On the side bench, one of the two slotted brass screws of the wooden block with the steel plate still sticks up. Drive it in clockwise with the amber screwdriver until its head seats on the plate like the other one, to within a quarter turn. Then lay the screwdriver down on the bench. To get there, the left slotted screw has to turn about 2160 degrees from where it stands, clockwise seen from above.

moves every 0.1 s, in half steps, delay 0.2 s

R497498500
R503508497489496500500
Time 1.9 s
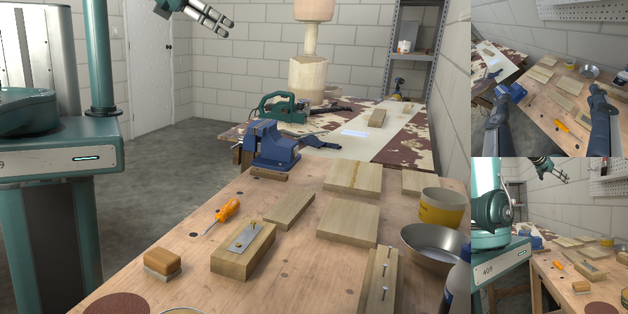C520 R491498440584547528525513404106t500437622i510562623m490562623e392467397

R511522494473488499500
R521536492458480501500
R528544491443476502500
R531550491438472502500
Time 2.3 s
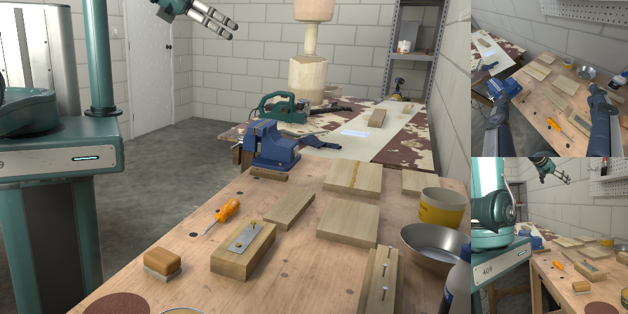C520 R492502439582551527531500405106t500437622i510562623m490562623e394467397

R528550491438468505500
R525548494439466506500
R525548494439464506500
R524548492441462507500
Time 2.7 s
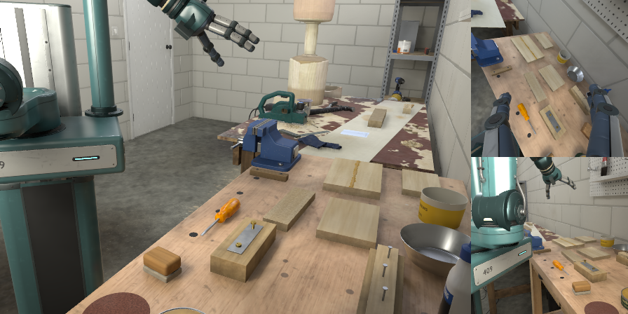C520 R499513437575564518552461424106t500437622i510562623m490562623e405467399

R521548492441460510500
R518546495444458513500
R517544497447458513500
R516544498448456514500
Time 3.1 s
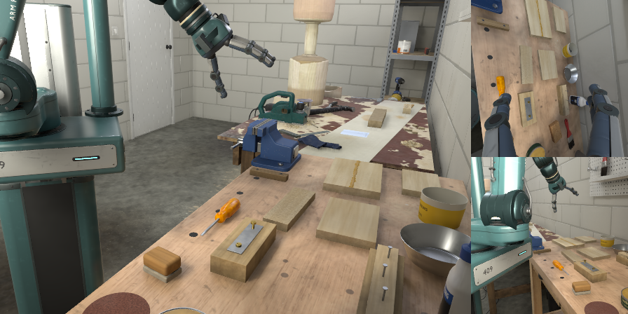C520 R505524435566575508572440466106t500437622i510562623m490562623e416468404

R511544500450454516500
R508542500452452518500
R508540500454450520500
R507538501455450521500
